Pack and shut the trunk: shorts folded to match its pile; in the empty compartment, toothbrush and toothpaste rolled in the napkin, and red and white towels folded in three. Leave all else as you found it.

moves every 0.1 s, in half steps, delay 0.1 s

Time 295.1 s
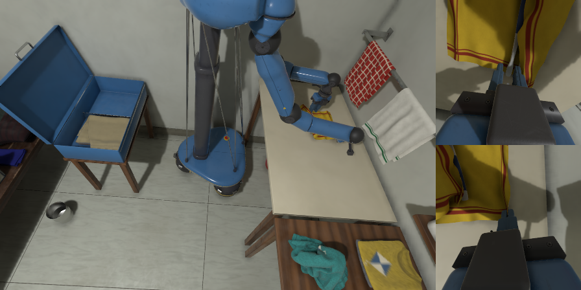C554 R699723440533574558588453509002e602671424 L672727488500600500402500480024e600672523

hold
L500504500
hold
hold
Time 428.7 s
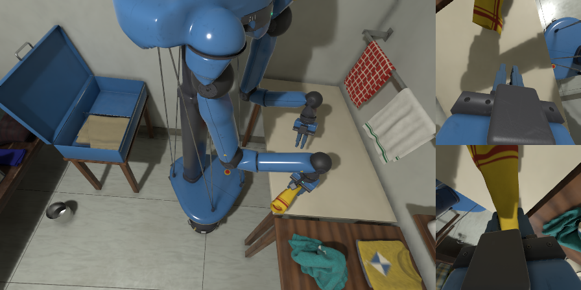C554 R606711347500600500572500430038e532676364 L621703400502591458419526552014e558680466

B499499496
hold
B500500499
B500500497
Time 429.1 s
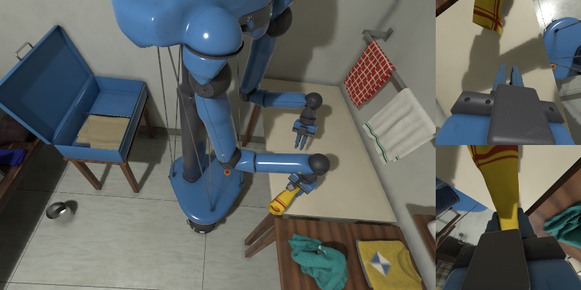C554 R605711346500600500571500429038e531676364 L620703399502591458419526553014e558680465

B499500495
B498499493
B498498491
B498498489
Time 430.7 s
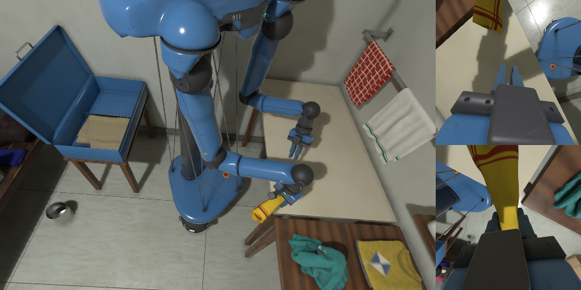C554 R586711334500600500559500419038e515676363 L609703384495591458428526565014e558680459

B499499492
B499500494
B499500496
hold
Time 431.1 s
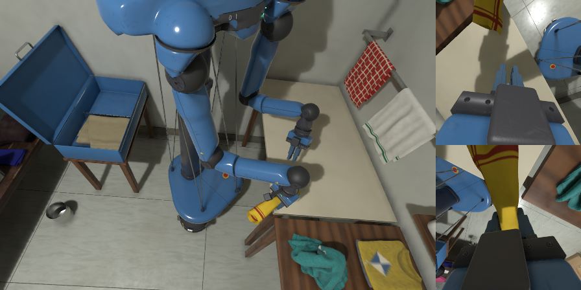C554 R584711333500600500557500418038e514676363 L607703382495591459430526566014e558680458

B500499498
B499499497
B499499495
B499499492
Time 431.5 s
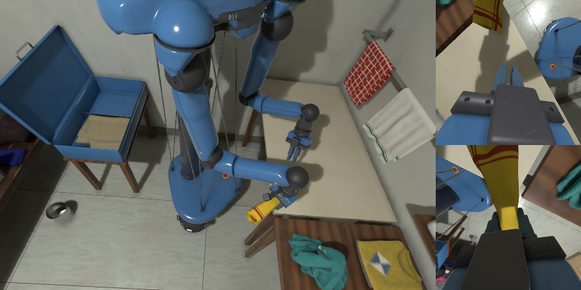C554 R582711332500600500557500418038e512676363 L607703381494591459430526567014e558680457

B498499490
B497499489
B497498487
B497498486
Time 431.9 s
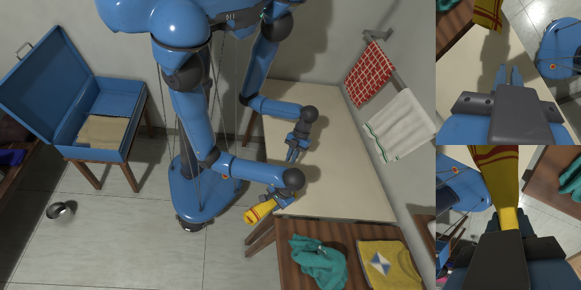C554 R578711330500600500554500416038e509676364 L604703378493591459433526569014e558680456

B497498485
B497498484
B497497483
B497497483
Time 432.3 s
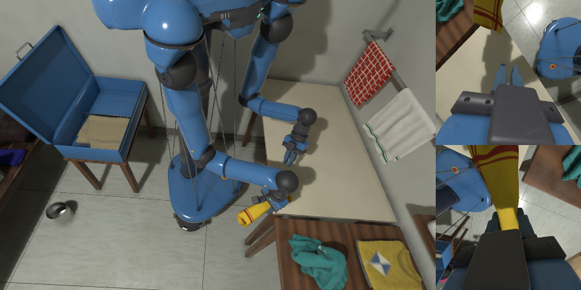C554 R572711327500600500550500413038e504676364 L600703374491591459436526572014e557680454

B497498484
B497498485
B497498485
B497498486
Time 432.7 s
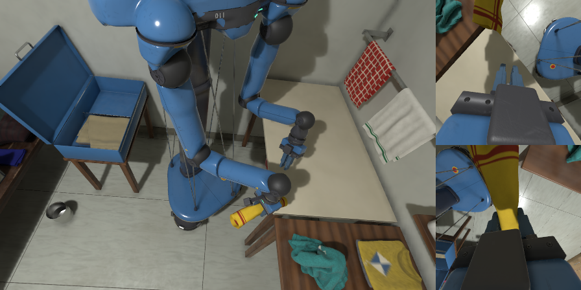C554 R565711325500600500545500411038e499676365 L595703370489591460440526575014e557680452

B497499488
B498499490
B499499492
B499499494
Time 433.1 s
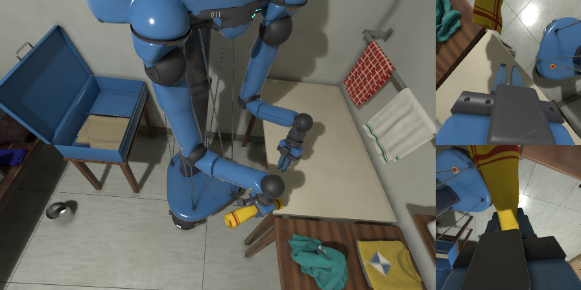C554 R560711323500600500542500409038e496676365 L592703367487591460443526578014e557680451

B499499496
hold
B500500499
B499500497
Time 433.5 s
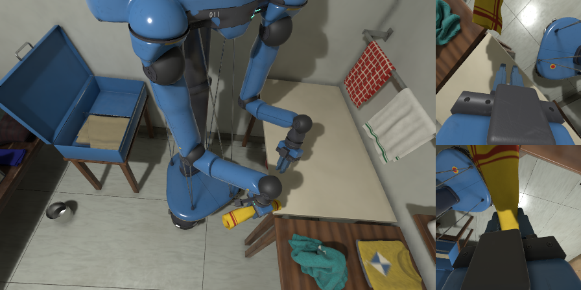C554 R559711322500600500541500409038e496676365 L591703366487591460443526578014e557680450

B499499495
B499499493
B498499490
B497498488
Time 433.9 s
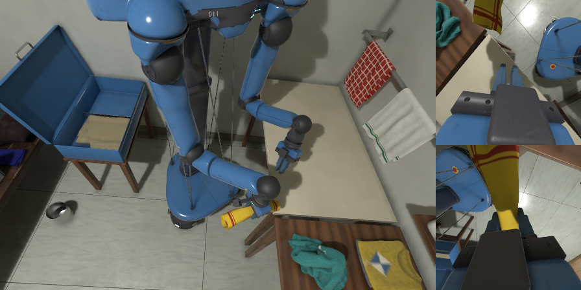C554 R557711322500600500540500408038e494676366 L590703365486591460444526579014e557680450

B497498487
B497498486
B497498485
B497498484
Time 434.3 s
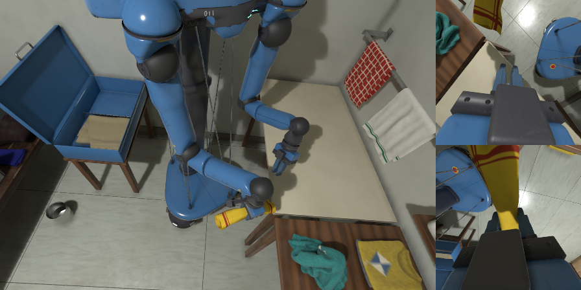C554 R551711321500600500536500407038e490676367 L586703362485591461448526581014e556680448

B497498484
B497498484
B497497484
B497497484
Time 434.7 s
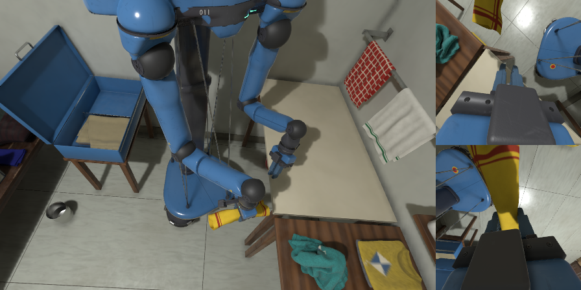C554 R543711319500600500531500405038e484676369 L580703359483591462452526584014e555680446

B497498485
B497499486
B497498488
B498498489
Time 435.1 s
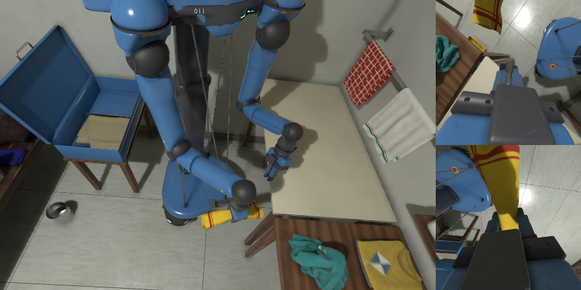C554 R536711318500600500526500404038e480676370 L575703356481591463456526586014e554680444

B499499491
B499500493
B499499496
hold
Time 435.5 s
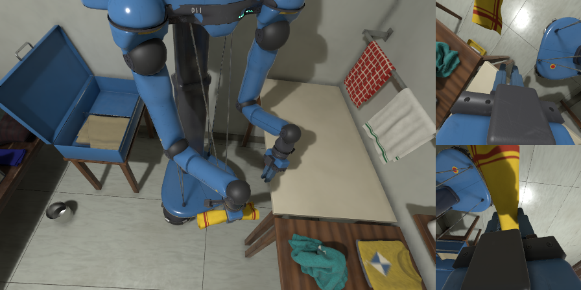C554 R533711317500600500524500403038e479676371 L573703354480591463458526587014e554680443

B500500499
B499500497
B499499494
B498499492
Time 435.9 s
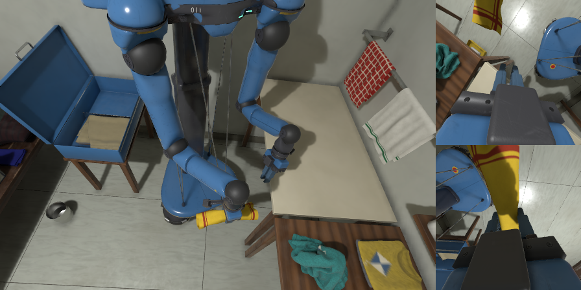C554 R532711317500600500523500403038e478676371 L572703354480591463459526587014e554680443

B498499490
B497498487
B497498486
B497498485
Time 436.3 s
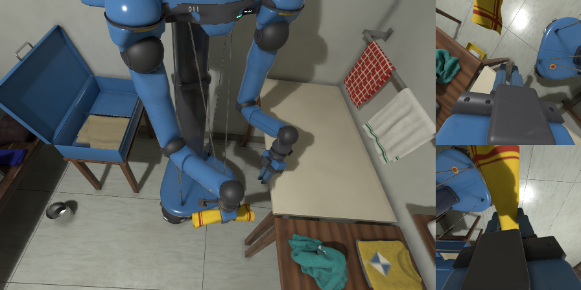C554 R528711317500600500520500402038e475676372 L569703352479591464462526589014e553680442

B497498484
B497498484
B497498484
B497497484
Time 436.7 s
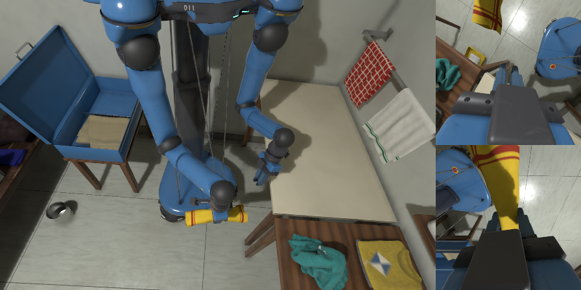C554 R521711316500600500516500401038e471676375 L563703350477591465466526590014e552680440

B497498486
B498498488
B498499489
B498499491
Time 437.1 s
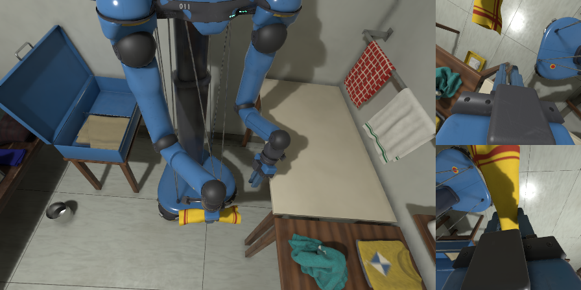C554 R513711316500600500511500401038e467676377 L558703348475591466470526592014e551680438

B499499494
hold
B500500499
B499500498
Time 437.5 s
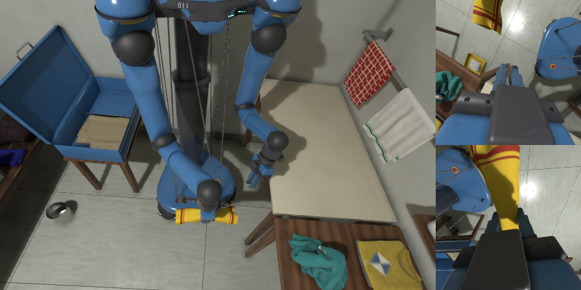C554 R511711316500600500509500400038e466676377 L556703347475591467472526592014e551680438

B499500496
B500499495
B500499494
B499499492
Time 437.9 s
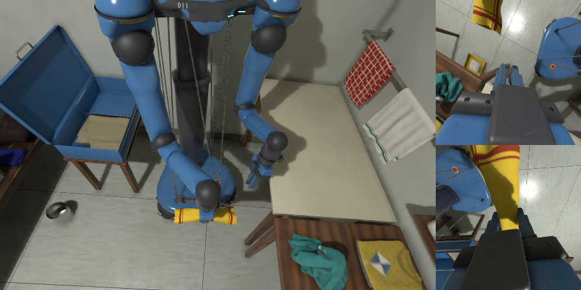C554 R510711316500600500508500400038e464676378 L555703347474591467473526593014e551680437

B499499490
B500499488
B500499487
B499499486
